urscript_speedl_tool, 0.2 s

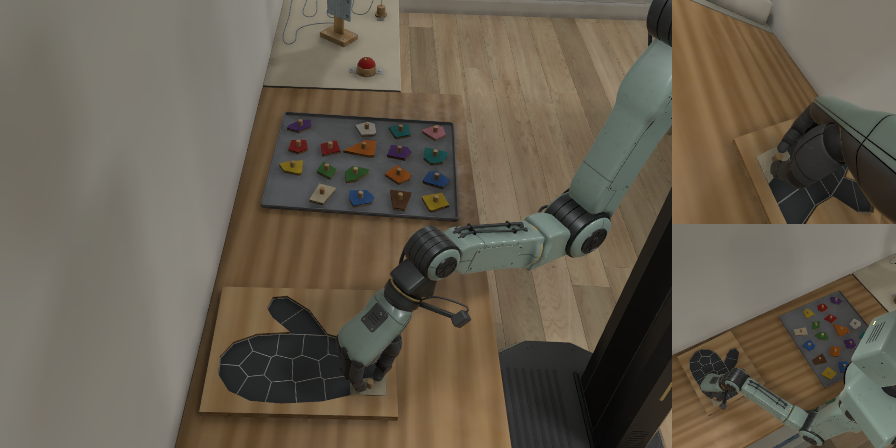R 67 1008 651, -1 100 -1, -84 -1 -54, 6, tips 19 38 149, 22 73 150, 8 53 86, -13 49 76. Base. Camera 1046, 1 70 72, 100 -1 0

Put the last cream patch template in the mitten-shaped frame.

speedl(in_tool([-0.019, -0.007, -0.057, 0.00, 0.00, 0.00]), a=5)
rq_move(230)
set_thumb([-0.001, -0.018, 0.000])
set_index([-0.005, 0.018, 0.000])
set_middle([0.000, 0.001, 0.008])
set_ring([0.000, 0.000, 0.007])
set_base([0.000, 0.000, 0.00])
